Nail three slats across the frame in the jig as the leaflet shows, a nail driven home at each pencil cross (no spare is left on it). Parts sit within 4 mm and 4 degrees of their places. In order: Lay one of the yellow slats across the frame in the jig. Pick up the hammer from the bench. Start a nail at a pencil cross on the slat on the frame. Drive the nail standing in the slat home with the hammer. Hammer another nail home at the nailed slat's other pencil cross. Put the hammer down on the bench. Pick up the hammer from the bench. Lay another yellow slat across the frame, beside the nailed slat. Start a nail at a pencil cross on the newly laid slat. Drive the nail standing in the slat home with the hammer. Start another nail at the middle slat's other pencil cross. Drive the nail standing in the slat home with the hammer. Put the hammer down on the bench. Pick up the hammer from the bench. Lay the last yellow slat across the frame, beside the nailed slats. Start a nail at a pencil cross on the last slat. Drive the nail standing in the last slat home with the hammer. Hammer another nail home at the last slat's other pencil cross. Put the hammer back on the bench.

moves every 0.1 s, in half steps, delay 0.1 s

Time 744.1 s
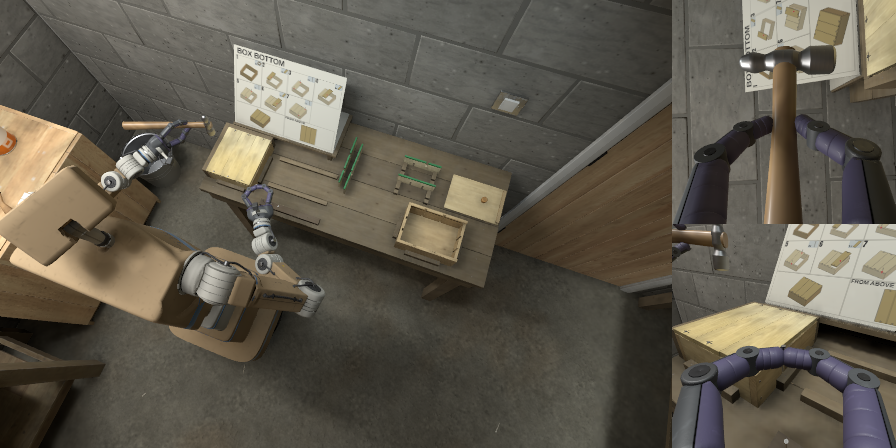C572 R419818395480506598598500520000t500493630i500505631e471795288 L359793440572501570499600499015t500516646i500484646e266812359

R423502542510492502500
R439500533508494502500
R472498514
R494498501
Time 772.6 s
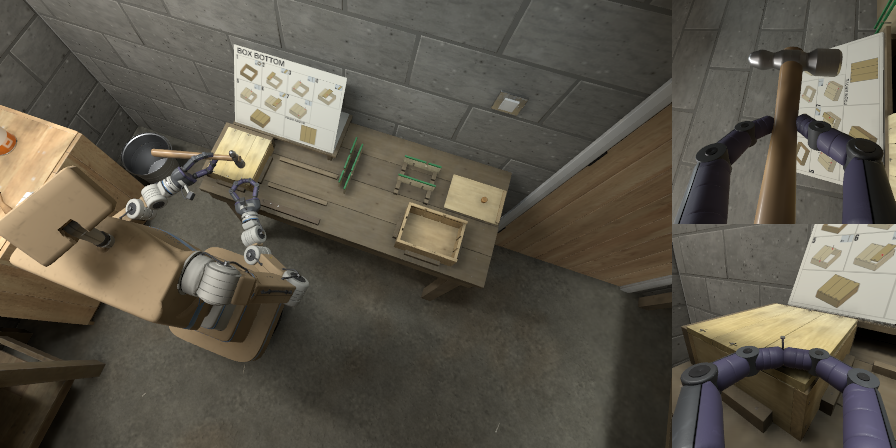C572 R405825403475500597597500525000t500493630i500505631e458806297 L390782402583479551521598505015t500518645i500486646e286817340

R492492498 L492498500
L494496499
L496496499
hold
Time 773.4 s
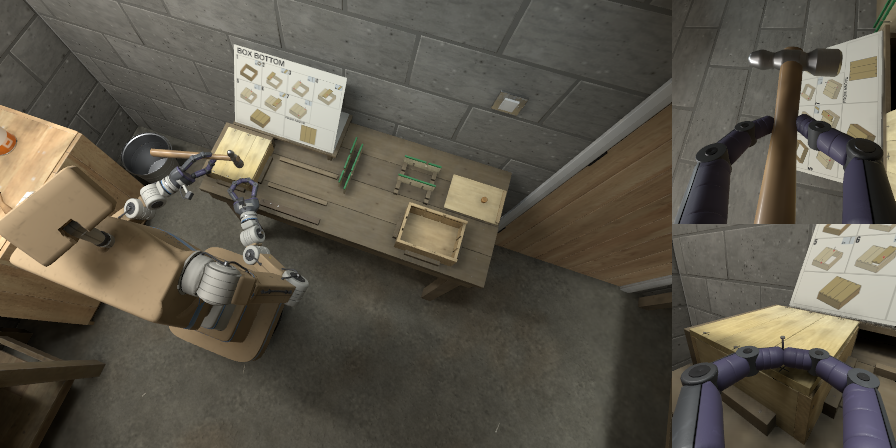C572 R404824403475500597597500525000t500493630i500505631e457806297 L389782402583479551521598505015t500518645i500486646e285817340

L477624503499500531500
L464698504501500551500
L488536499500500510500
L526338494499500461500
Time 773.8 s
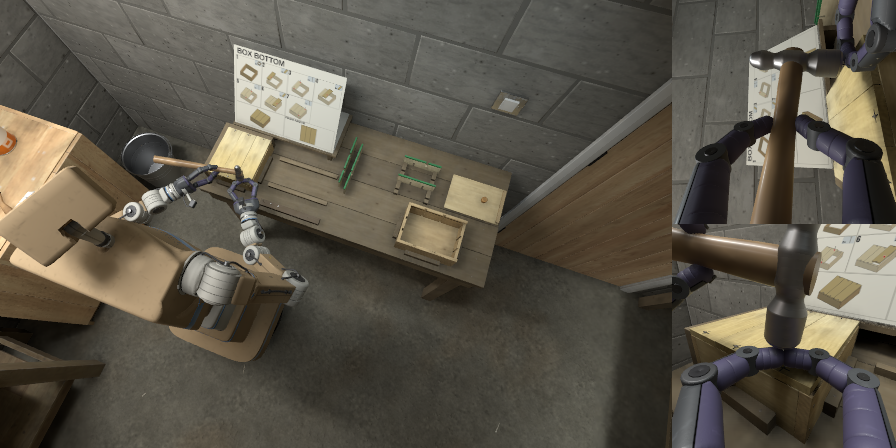C572 R404825403475500597597500525000t500493630i500505631e457806297 L385808403586498551500600504015t500518646i500486645e276817340

L528336492499500459500i500536477
L509428496
hold
hold
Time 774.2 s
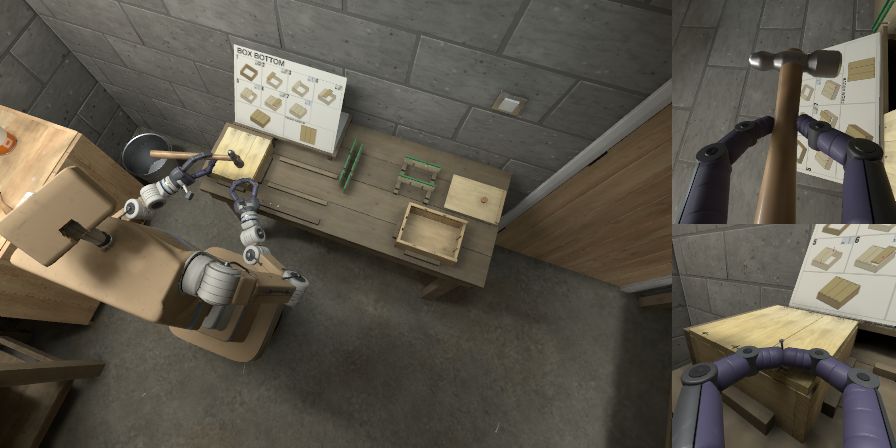C572 R405825403475500597597500525000t500493630i500505631e457806297 L389782402584480551521598504015t500518645i500486646e285817340

L498496498
hold
R498494498
R498480498
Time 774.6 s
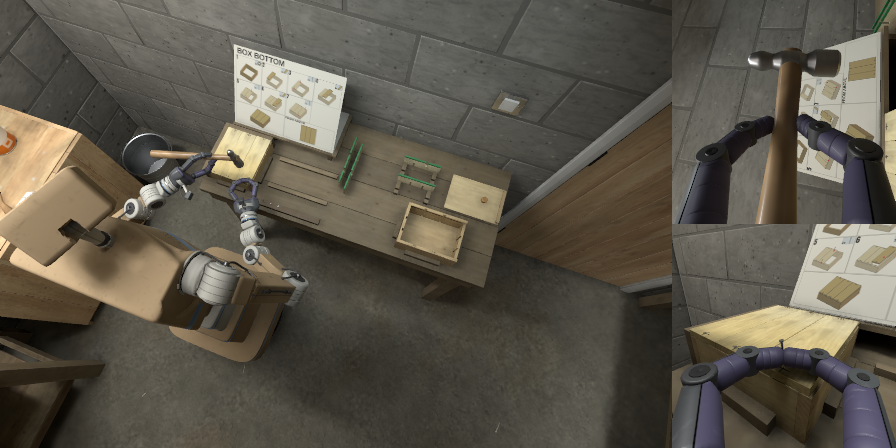C572 R404824403475500597597500525000t500493630i500505631e457806297 L389782402584480551521598504015t500518645i500486646e285817340

R498466498
R498460500e515490507
R498460500e514490509
R498474498
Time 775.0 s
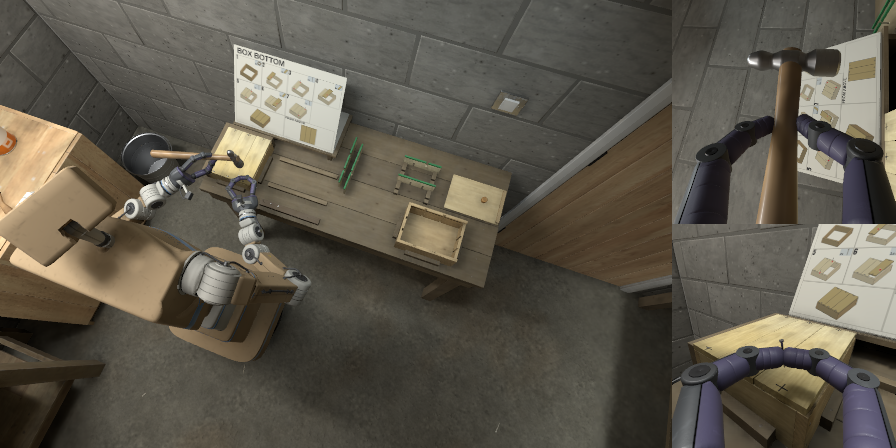C572 R404818403475500597597500525000t500493630i500505631e459805298 L389782402584480551521598504015t500518645i500486646e285817340

hold
hold
hold
R496514499
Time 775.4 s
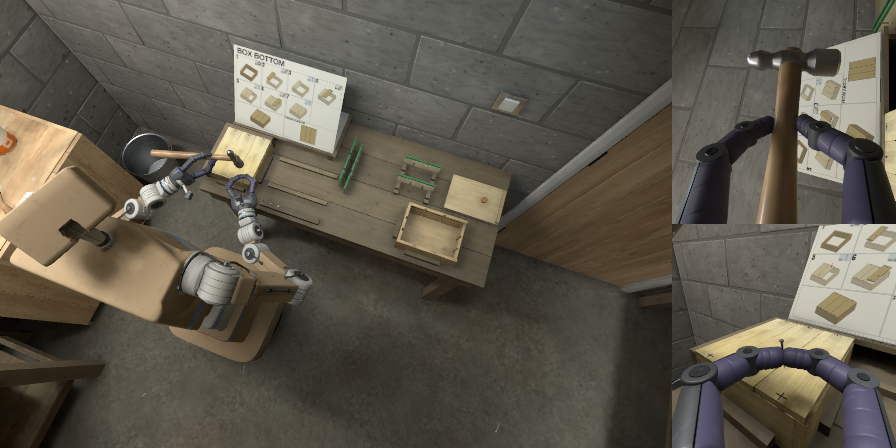C572 R405816403475500597597500525000t500493630i500505631e461804298 L389782402584480551521598504015t500518645i500486646e285817340

R496532499
R496534499
R497526497
R497518497
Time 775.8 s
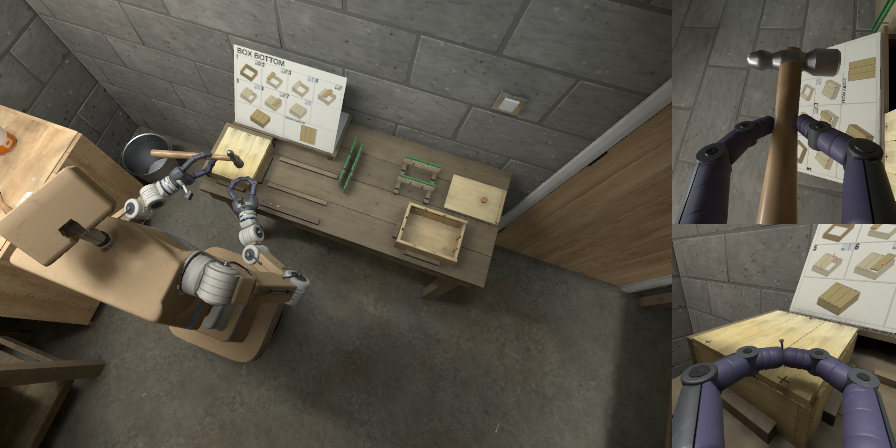C572 R404822403475500597597500525000t500493630i500505631e458805298 L389782402584480551521598504015t500518645i500486646e285817340

R498510498
R500504500
R500500500
R500500500
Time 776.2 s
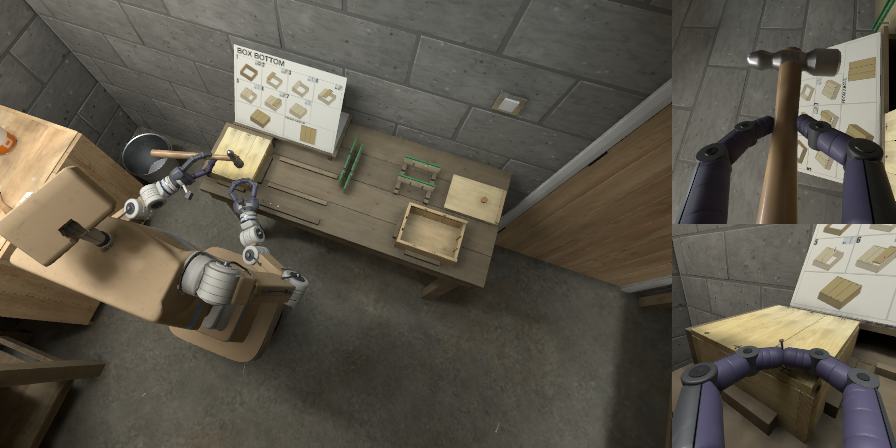C572 R404825403475500597597500525000t500493630i500505631e457806297 L389782402584480551521598504015t500518645i500486646e285817340

R502500498
hold
hold
hold
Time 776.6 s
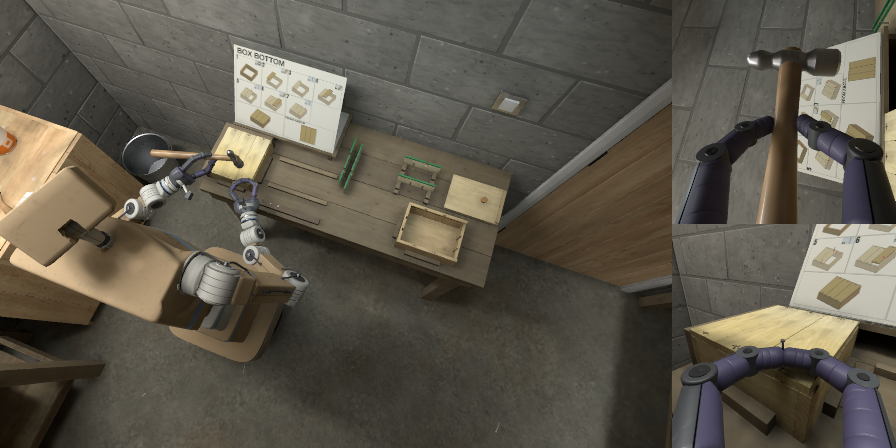C572 R405825403475500597597500525000t500493630i500505631e457806297 L389782402584480551521598504015t500518645i500486646e285817340

Ri500495497
hold
hold
L501496496502498500500
L501518496505498507500
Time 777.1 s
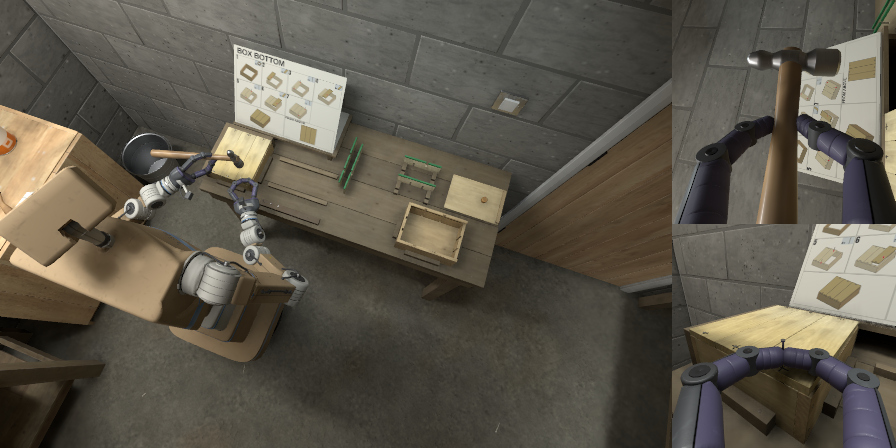C572 R405825403475500597597500525000t500493630i500505631e457806297 L389782402584480551521598504015t500518645i500486646e285817340

L480624499503500533500
R498502500 L460694503501500551500
L487534501500500508500
L530338497499500459500
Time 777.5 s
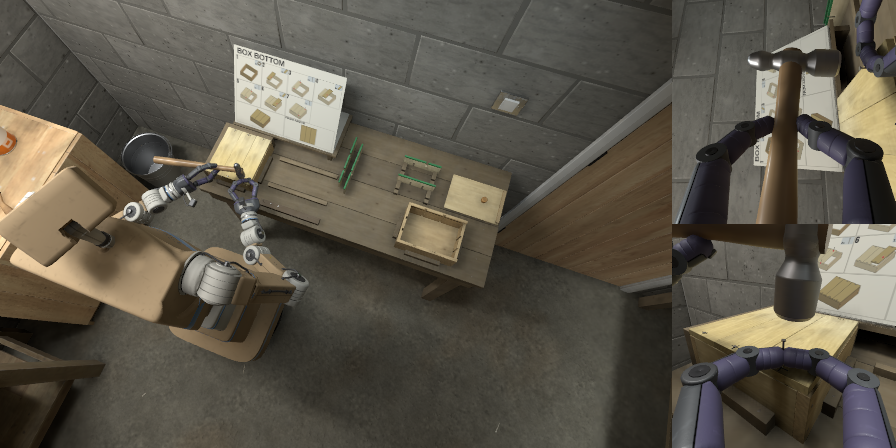C572 R405825403475500597597500525000t500493630i500505631e457806297 L385806402586498551499600506015t500517645i500485646e276817339

L532338493499500461500
L512434494
L497486497501500496500
L494494499
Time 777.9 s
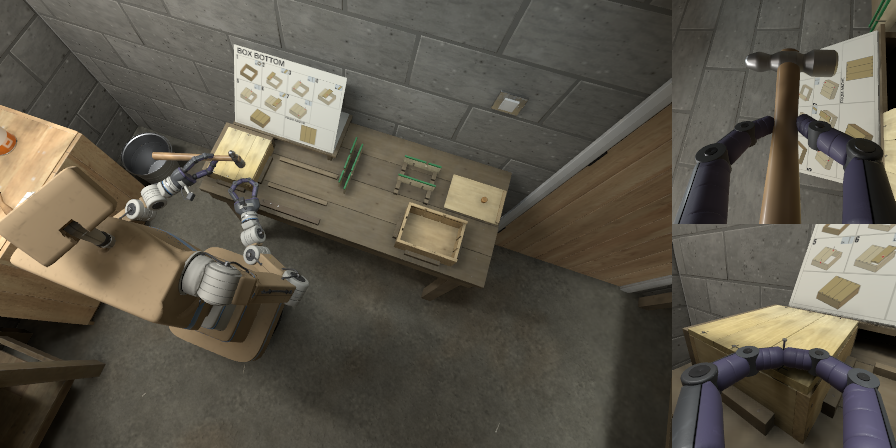C572 R405825403475500597597500525000t500493630i500505631e457806298 L390783402584481552519598505015t500518645i500486646e286817340

hold
hold
L504496501
L506496501498500500500
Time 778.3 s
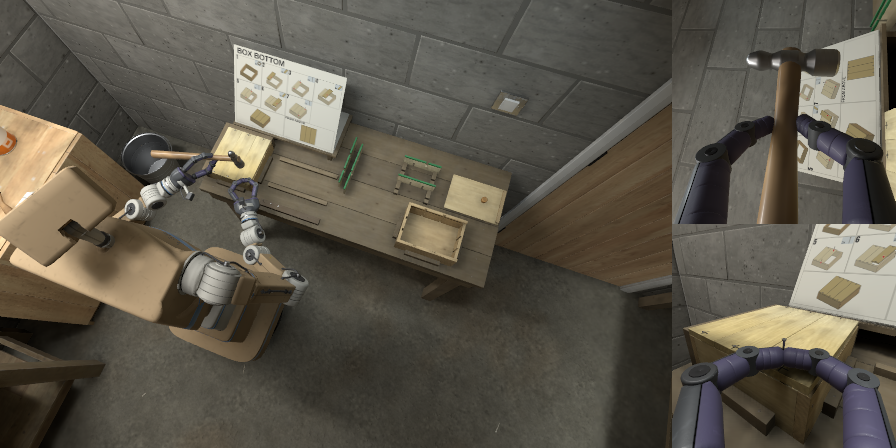C572 R405825403475500597597500525000t500493630i500505631e457806298 L390783402584481551519598506015t500518645i500486646e286817340

hold
hold
hold
L472622504501500531500
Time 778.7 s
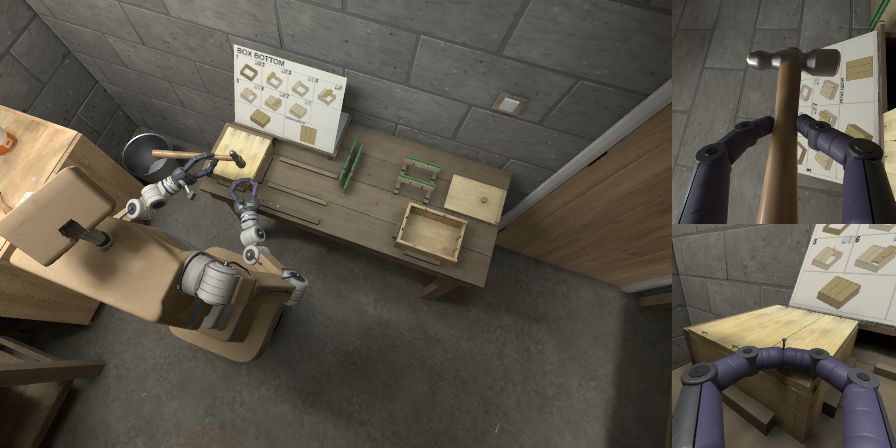C572 R405825403475500597597500525000t500493630i500505631e457806298 L391783402584482552519598505015t500518645i500486646e287818340

L453706508502500554500
L483542502500500510500
R498500498 L532340495497500458500
L537338492499500461500
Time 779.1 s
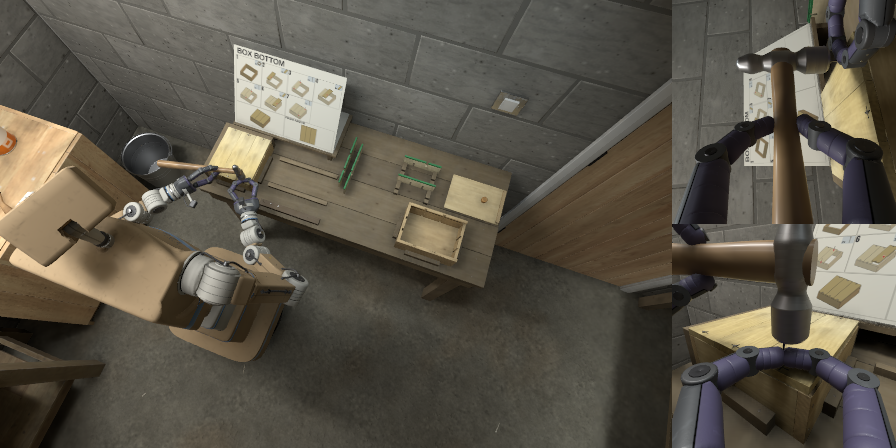C572 R404825404475500597597500525000t500493630i500505631e457806297 L386803403586496551502600505015t500518646i500486645e278817339

L514428493500500484500
hold
hold
hold
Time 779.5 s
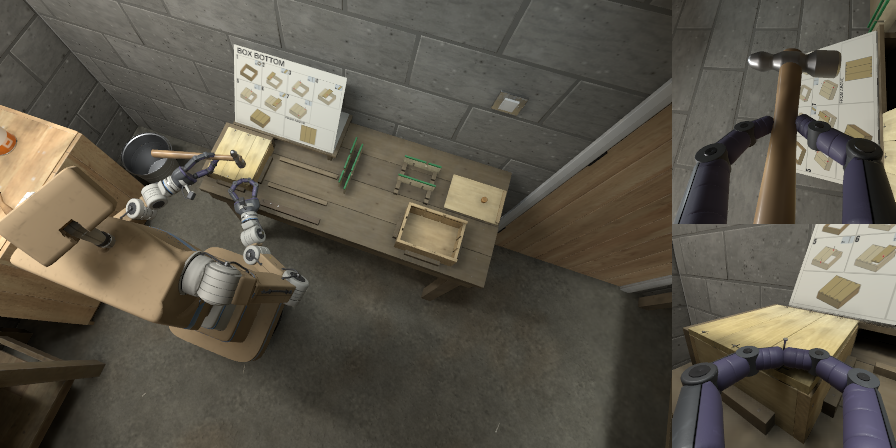C572 R405825403475500597597500525000t500493630i500505631e457806297 L391783402584482552518598504015t500517645i500485646e287818340

L498496498500500498500
hold
R497500497 L498494498
L500492498502500498500
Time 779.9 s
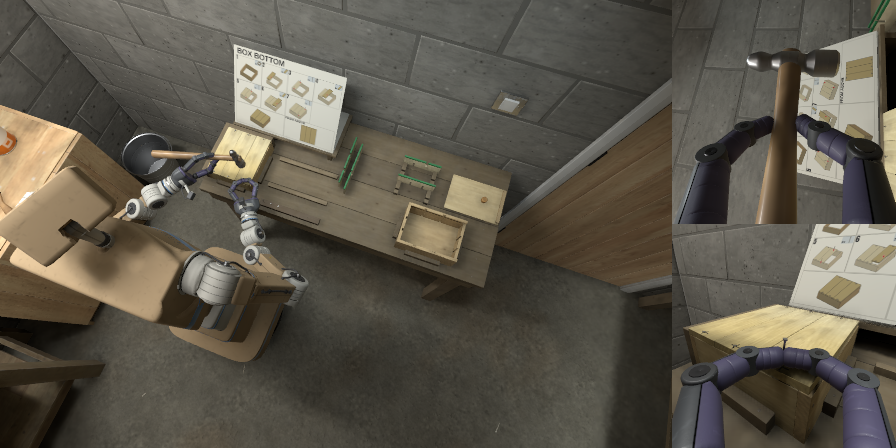C572 R405825403475500597597500525000t500493630i500505631e457806297 L391783402584482552519598504015t500517645i500485646e287818340

L500492498
hold
hold
L470620503501500531500
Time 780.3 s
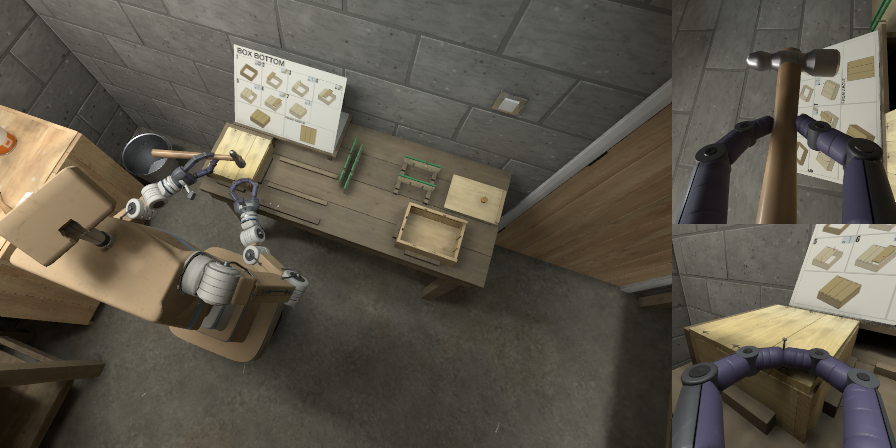C572 R404825403475500597597500525000t500493630i500505631e457806297 L391782402584481551518598505015t500517645i500485646e287818340

L451706507502500554500
L484546500499500512500
L532340493499500461500e563504510
L537336492499500459500e567504511
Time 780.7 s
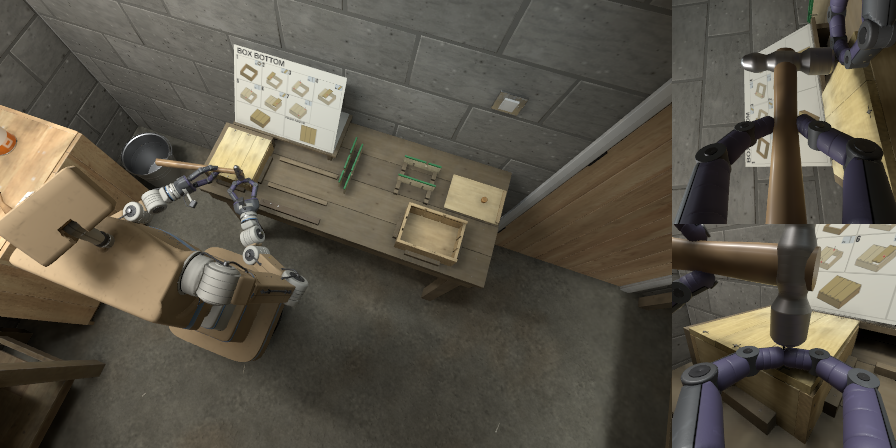C572 R404825403475500597597500525000t500493630i500505631e457806297 L386803403586496551501600506015t500518646i500486646e278817339

L512436494
L498488498
L496494499
hold
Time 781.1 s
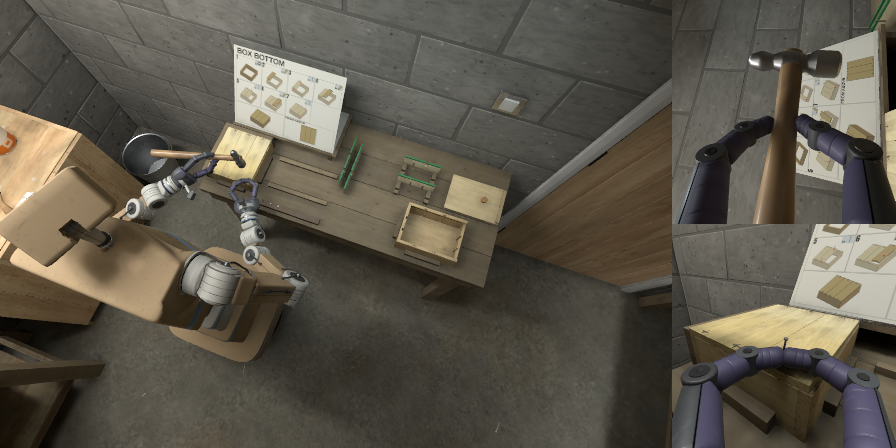C572 R404825403475500597597500525000t500493630i500505631e457806297 L391782402584482551518598505015t500517645i500485646e287817341

L498496498
hold
R497498497
R495498497 L498498498
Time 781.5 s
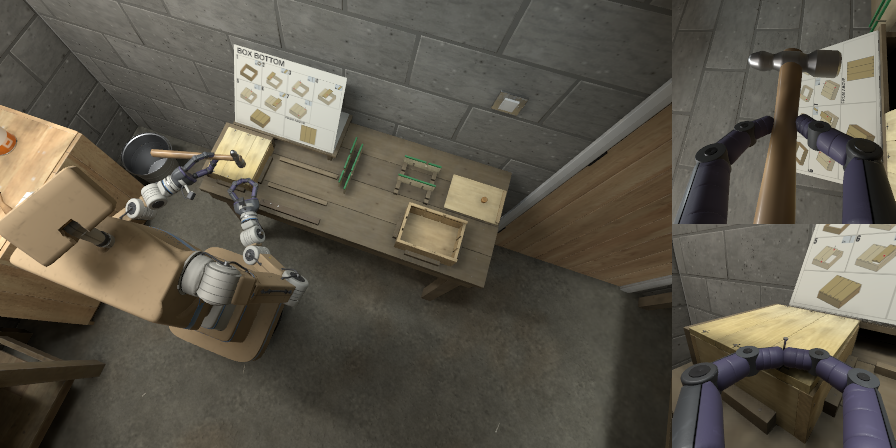C572 R404825403475500597597500525000t500493630i500505631e457806297 L391782402584482551518598505015t500517645i500485646e287817341

L498498498501500496500
hold
hold
L470622503501500531500
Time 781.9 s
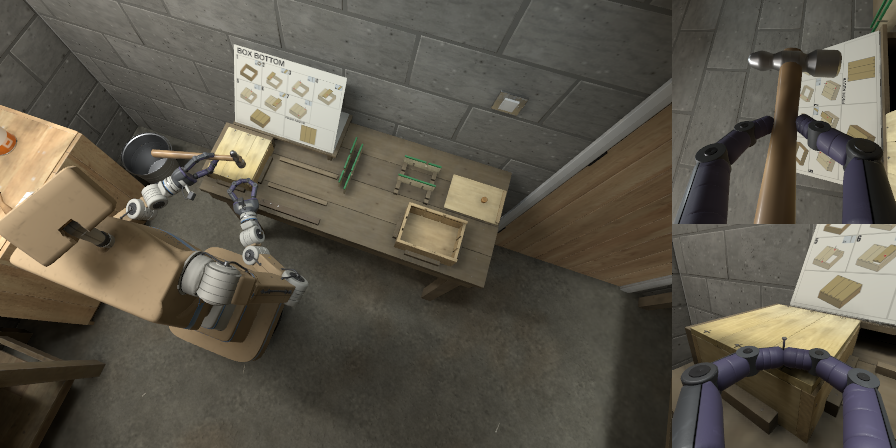C572 R404825403475500597597500525000t500493630i500505631e457806297 L391782402584481551519598506015t500517645i500485646e287817340

L449706507500500553500
L484544500500500510500
L534342494499500461500
R502498498 L539334492499500461500
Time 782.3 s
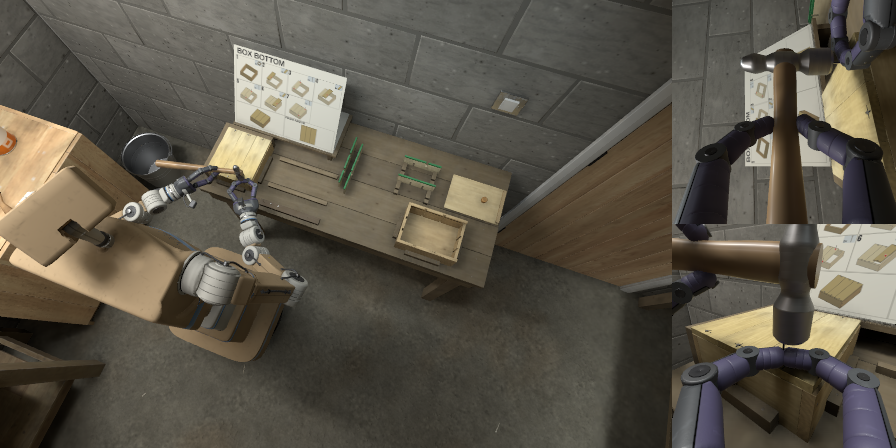C572 R404825403475500597597500525000t500493630i500505631e457806297 L386803403586495551502600506015t500518646i500486645e278817340

L514428493
L498488498499500496500
hold
hold
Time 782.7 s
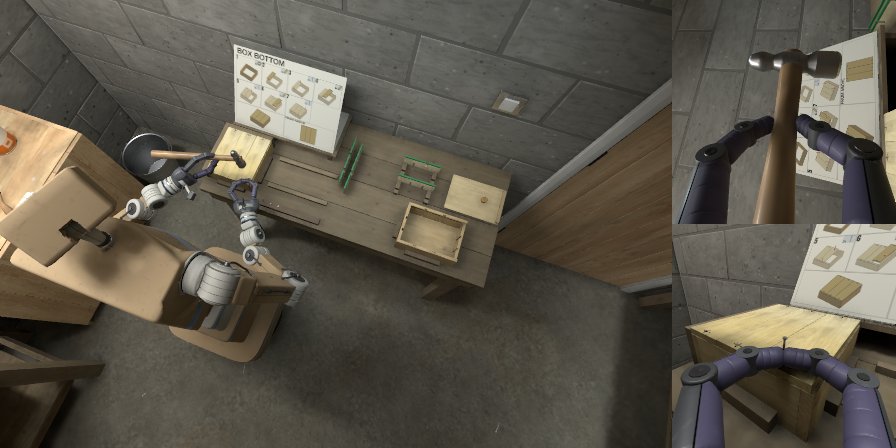C572 R404825403475500597597500525000t500493630i500505631e457806297 L391782402584482551519598505015t500517645i500485646e287817340

hold
L497494497501500496500
L493492496
hold
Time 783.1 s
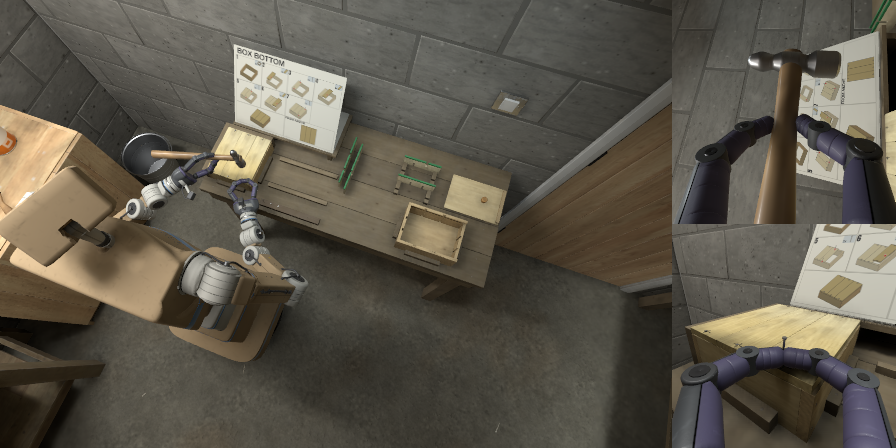C572 R404825403475500597597500525000t500493630i500505631e457806297 L391782402584481551519598505015t500517645i500485646e287817340

L496494499498500498500
hold
L498496498
L494518499501500504500
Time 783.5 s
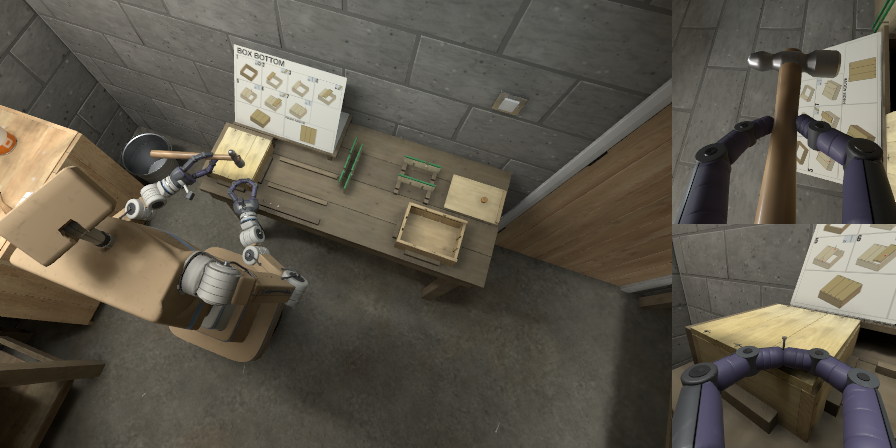C572 R404825403475500597597500525000t500493630i500505631e457806297 L390782402584481551520598504015t500517645i500485646e286817340

L472622504501500531500
L457696507501500549500
L485540501500500510500
L530338495499500459500
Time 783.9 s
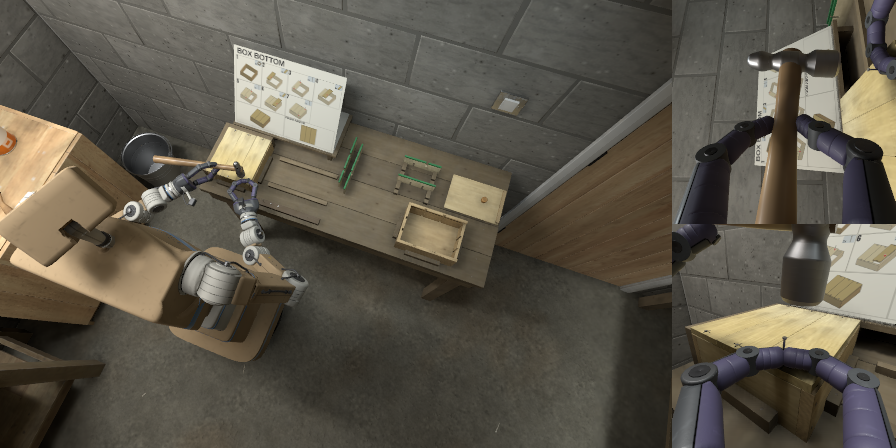C572 R404825403475500597597500525000t500493630i500505631e457806297 L386805402586497551500600505015t500517645i500485646e277817339

L535334492499500459500
L512434492
hold
R496498499
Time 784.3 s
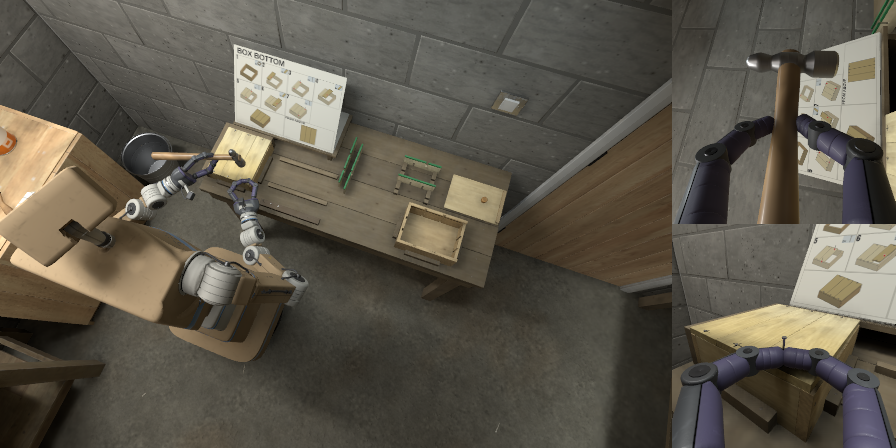C572 R404825403475500597597500525000t500493630i500505631e457806297 L391782402584481551520598504015t500518645i500486646e286817340

L498496500
hold
hold
hold
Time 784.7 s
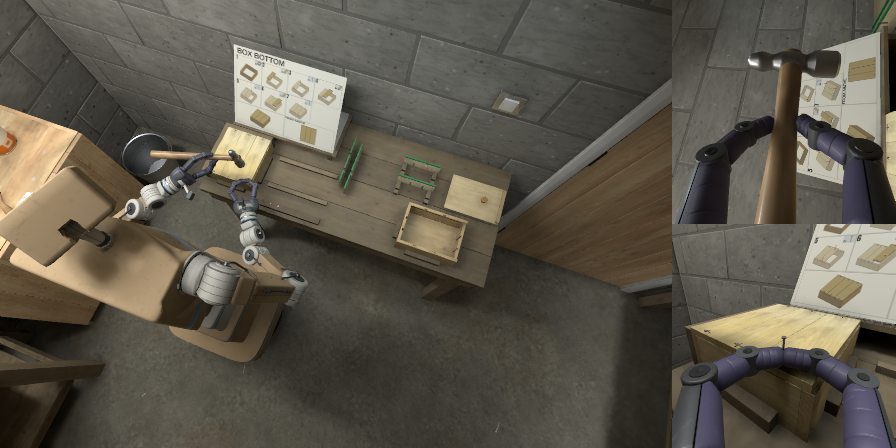C572 R404825403475500597597500525000t500493630i500505631e457806297 L390782402584481551520598504015t500517645i500486646e286817340

L490486498502500502500
L484478496503498507500
L487484495503498505500
L495492497
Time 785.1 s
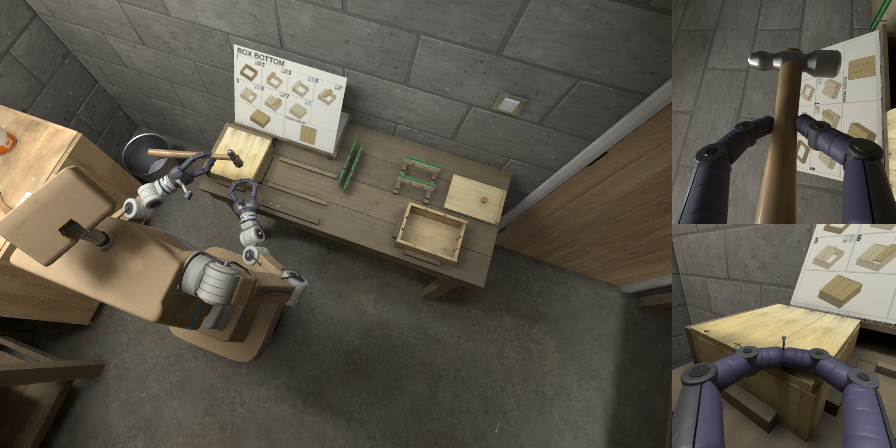C572 R404825403475500597597500525000t500493630i500505631e457806297 L389780402584483552517598505015t500517645i500486646e286817340

hold
hold
L487632501501500533500
L479724503500500555500
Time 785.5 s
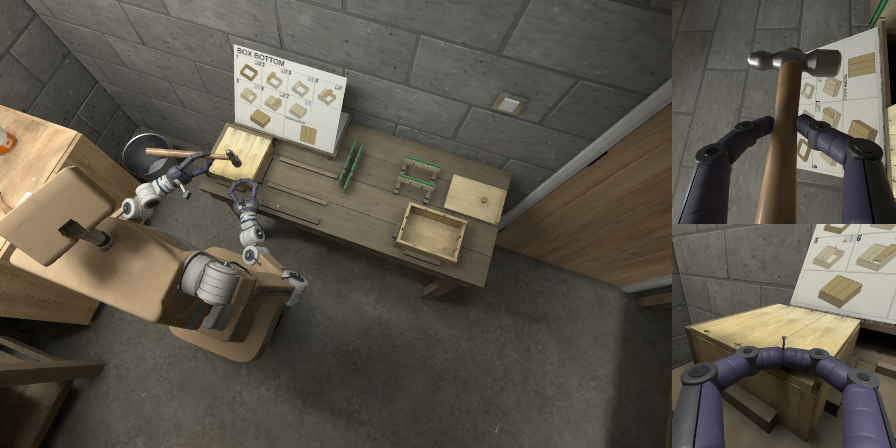C572 R404825403475500597597500525000t500493630i500505631e457806297 L388779401584483552516599506015t500517645i500486646e286817340

L490546500500500510500
L512324494499500459500
L513326495499500461500
R500498498 L505432497500500484500
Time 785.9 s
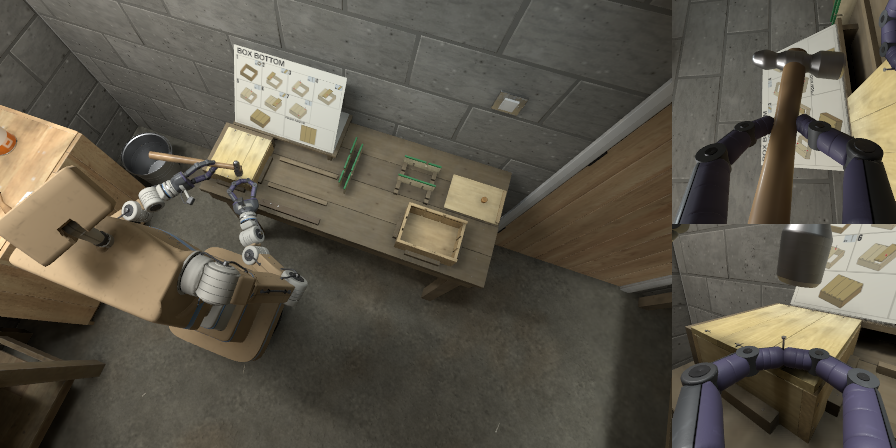C572 R404825403475500597597500525000t500493630i500505631e457806297 L388788402585489552509599506015t500517645i500485646e283817340

L498490498
hold
hold
hold
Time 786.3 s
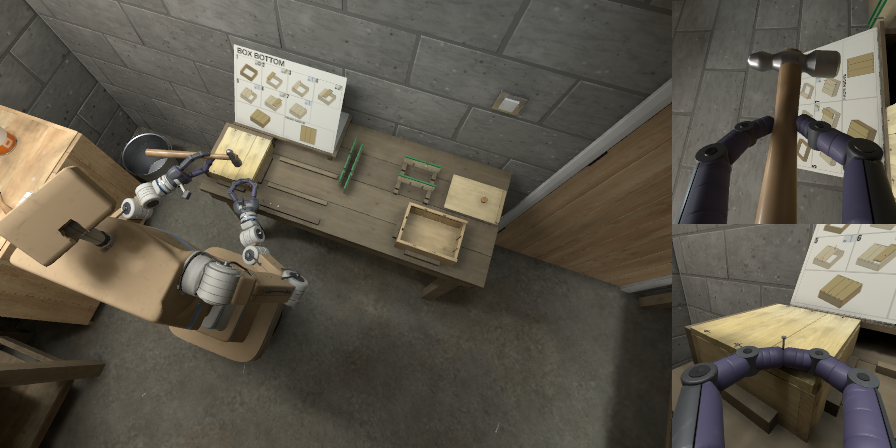C572 R404825403475500597597500525000t500493630i500505631e457806297 L388779401584484552515599506015t500518646i500486646e286817340

L496496499
L496496501498500498500
hold
hold
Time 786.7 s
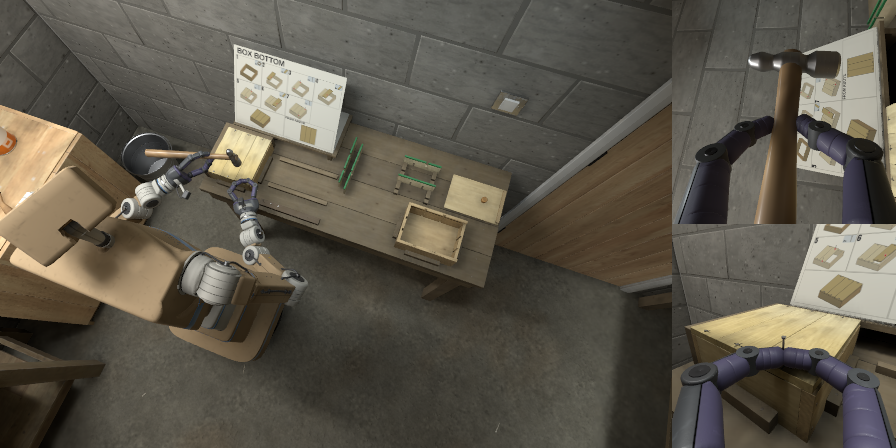C572 R404825403475500597597500525000t500493630i500505631e457806297 L388780402584484552516599505015t500518646i500486646e286817340

hold
L487630501501500531500
L479722503502500554500
L490548500500500510500
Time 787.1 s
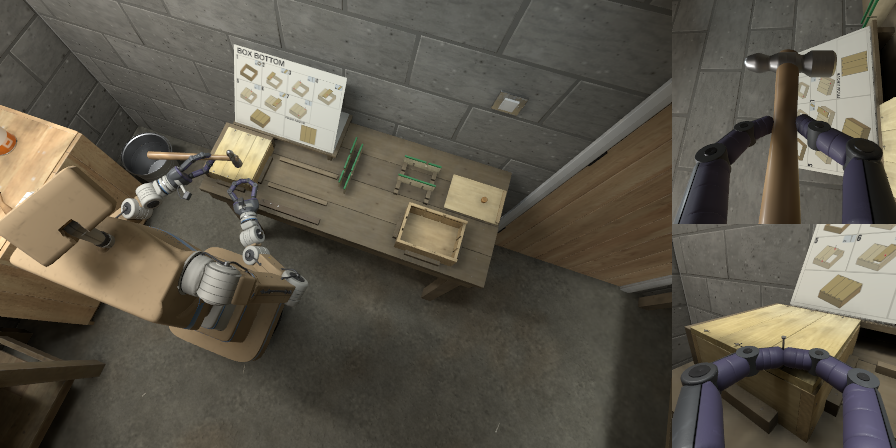C572 R404825403475500597597500525000t500493630i500505631e457806297 L388791402585492552506600505015t500518646i500486645e282817339

L511326496499500459500
R500498498 L514320493499500459500i500535479
L503430495500500484500i500538476
hold
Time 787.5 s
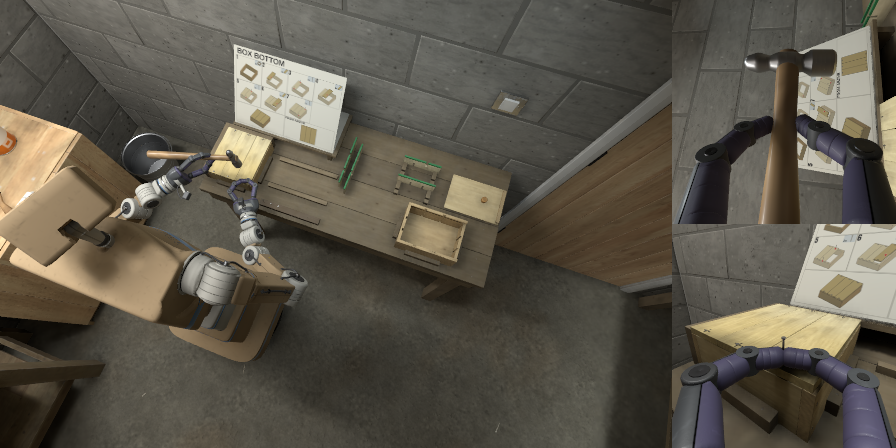C572 R404825403475500597597500525000t500493630i500505631e457806297 L388781402584485552515599505015t500517645i500486646e285817340

hold
hold
hold
L498498498503500497500
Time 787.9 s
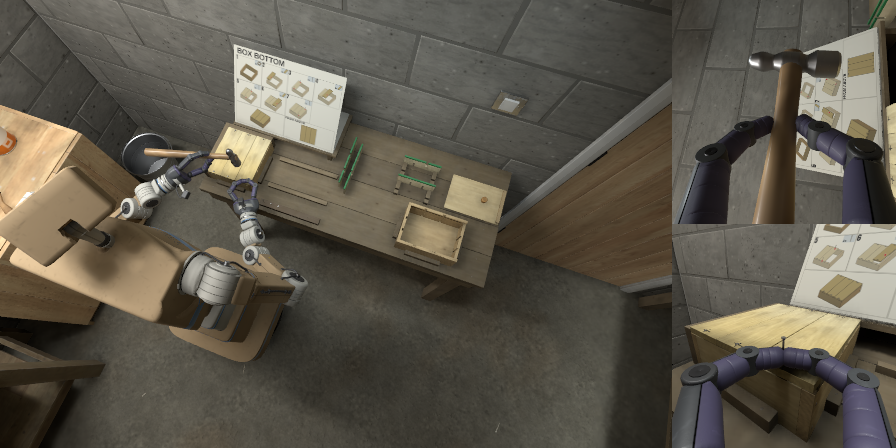C572 R404825403475500597597500525000t500493630i500505631e457806297 L388779402584484552516599505015t500517645i500485646e285817340

L497522497504500501500
L487636501501500531500
L481710504501500551500
L492536500500500508500e484498507
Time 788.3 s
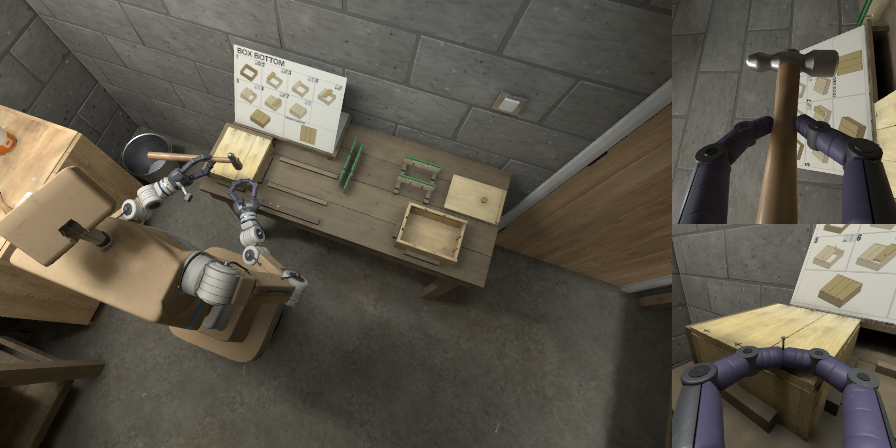C572 R404825403475500597597500525000t500493630i500505631e457806297 L387800402586496552501600507015t500517645i500485646e278817339

L512328494500500457500
L514322493499500459500i500535478
L503428495500502484500i500538476
hold
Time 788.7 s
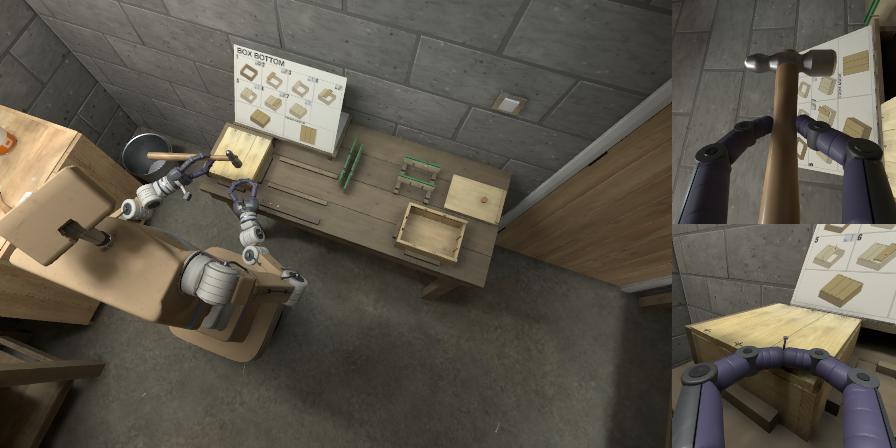C572 R404826403475500597597500525000t500493630i500505631e457806297 L388781402584483552516598507015t500517645i500486646e284817340

L496496499
hold
hold
L500496498500498500500
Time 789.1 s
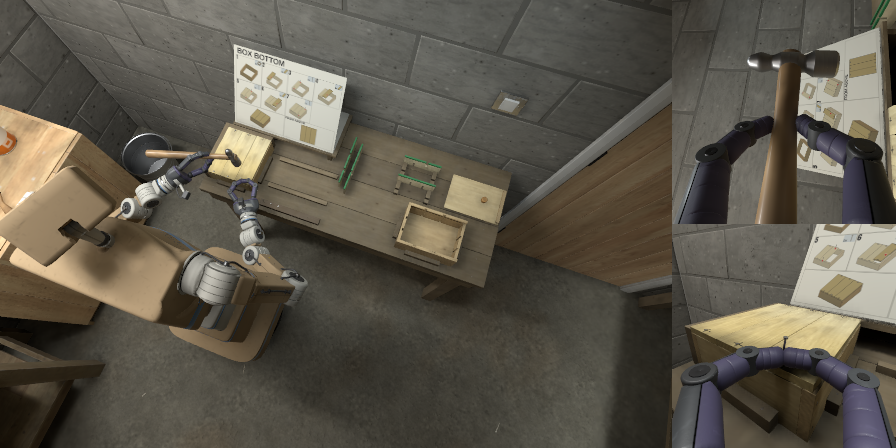C572 R404826403475500597597500525000t500493630i500505631e457806297 L388780402584482551517598506015t500517645i500485646e284817341

L500496498502498502500
hold
L498494498500500500500
hold
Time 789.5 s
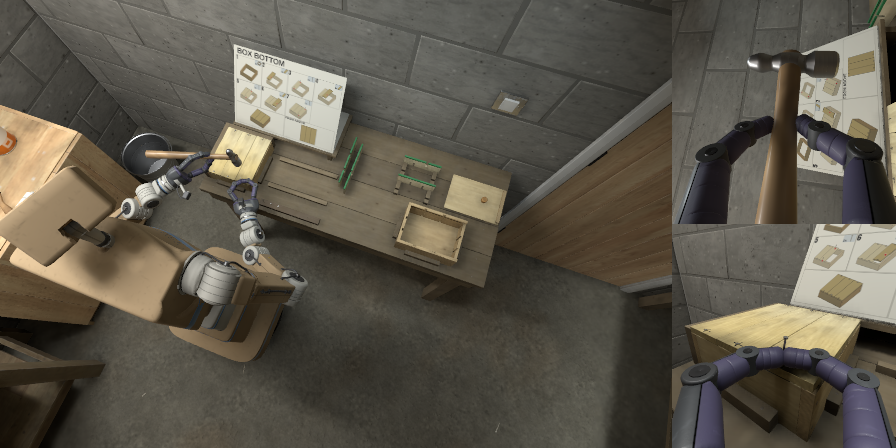C572 R404826403475500597597500525000t500493630i500505631e457806297 L388780401584483552515599507015t500517645i500485646e285817341

hold
L489632502499500533500
L481724504500500555500
L490556500501500513500
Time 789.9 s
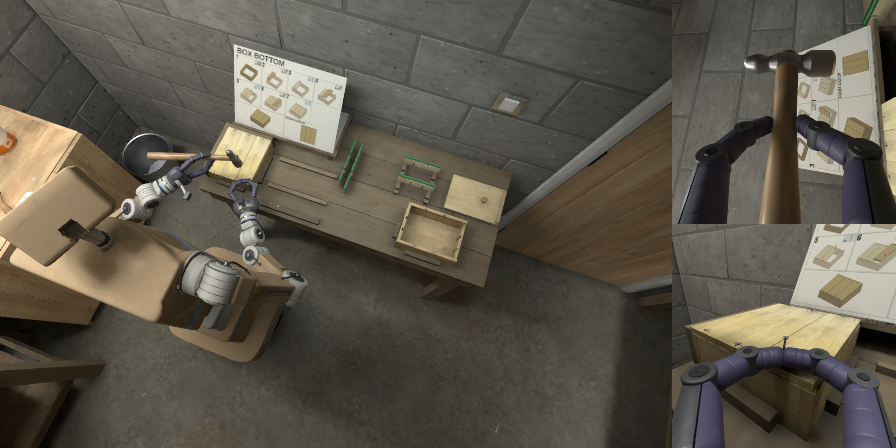C572 R404826403475500597597500525000t500493630i500505631e457806297 L388790402585491552506600506015t500517646i500486646e282817340

L509326496500500457500
L512328494499500459500i500535478
L503430495i500538475
Li500537477
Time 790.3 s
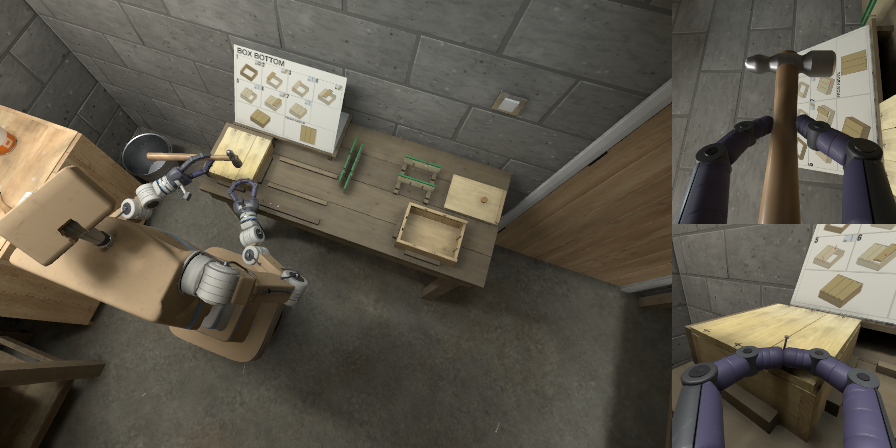C572 R404826403475500597597500525000t500493630i500505631e457806297 L388781402584484552514599507015t500517645i500486646e285817340

hold
hold
hold
R498494498 L507496497
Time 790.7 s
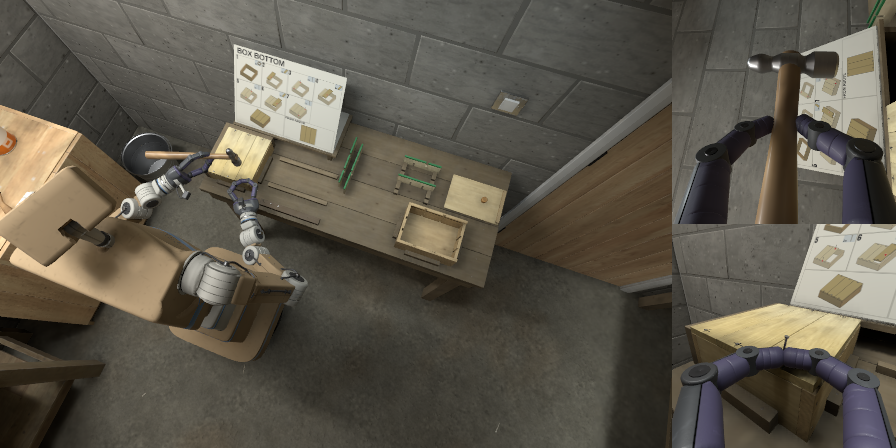C572 R404826403475500597597500525000t500493630i500505631e457806297 L388780401584484552515599507015t500517645i500485646e285817340

R498492498 L515496497
R500494498 L517494496502500498500
R502494498 L515494495
L509494498
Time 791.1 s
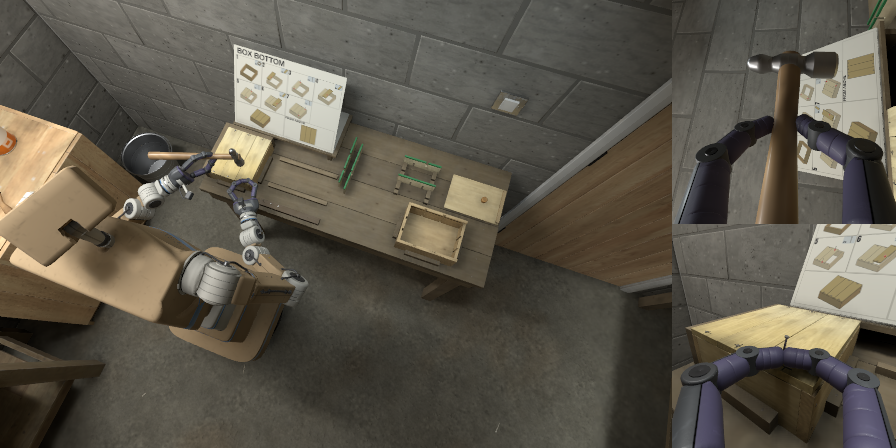C572 R404825403475500597597500525000t500493630i500505631e457806297 L391780401584483552515599507015t500517645i500485646e288817340

L500496498500500500500
R498498500
hold
hold
